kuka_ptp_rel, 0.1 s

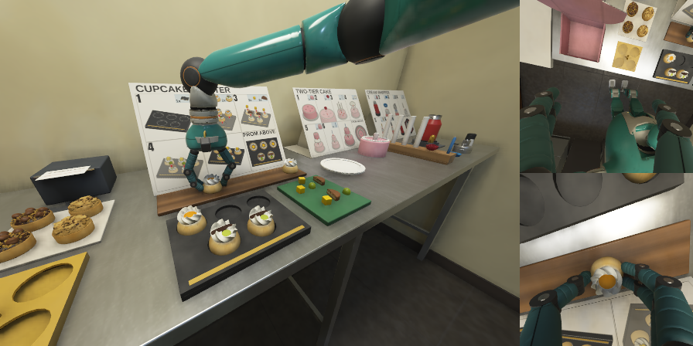R joints 85 50 -78 75 89 -78 -26, 563 -215 32, 1 1 -100, 38 92 1, 40, tips 0 -29 145, 12 28 147, -12 28 147. L joints 117 73 -60 101 -59 115 -26, 383 215 412, -1 -1 -100, 0 -100 1, 126, tips 0 75 145, 12 -74 147, -12 -74 147. Torso joints 470. Base. Head -39 24. Camera 179 -59 234, 71 -58 -41, -63 -77 0

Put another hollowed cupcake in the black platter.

R: GRIP(24.2)
